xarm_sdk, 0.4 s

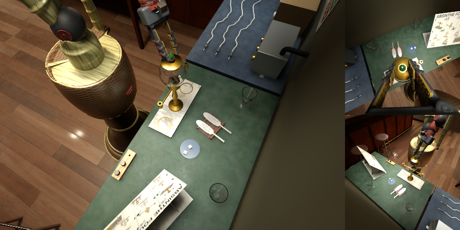R 435 61 1274, 43 -22 -87, -46 -89 0, 35. Base. Camera 701 -433 1862, -23 39 -89, 91 40 -6
arm.set_servo_cartesian([434.7, 60.7, 1274.0, -179.8, -29.2, -27.6])
arm.set_gripper_position(229)
base.move(0.0, 0.0, 0.0)

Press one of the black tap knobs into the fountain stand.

arm.set_servo_cartesian([437.8, 36.8, 1294.8, -179.9, -29.8, -32.0])
arm.set_gripper_position(267)
